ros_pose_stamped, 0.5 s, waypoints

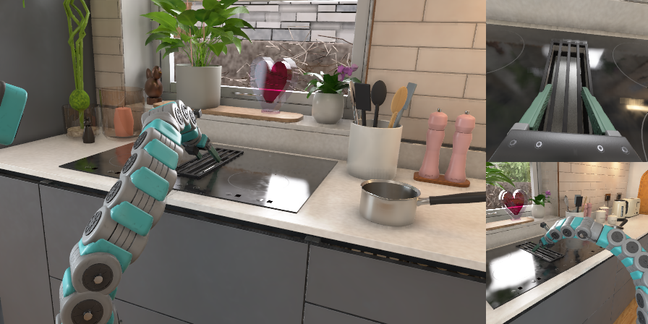R 706 80 911, 77 0 -64, -1 -100 0, 59. Camera -471 -551 1291, 88 38 -28, 40 -92 3
pose: {position: {x: 0.7060, y: 0.0803, z: 0.9113}, orientation: {x: 0.907, y: -0.003, z: 0.422, w: 0.000}}
gripper: {position: 0.0594}

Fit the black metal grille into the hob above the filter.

pose: {position: {x: 0.7076, y: 0.0803, z: 0.9105}, orientation: {x: 0.906, y: -0.003, z: 0.424, w: 0.000}}
gripper: {position: 0.0744}
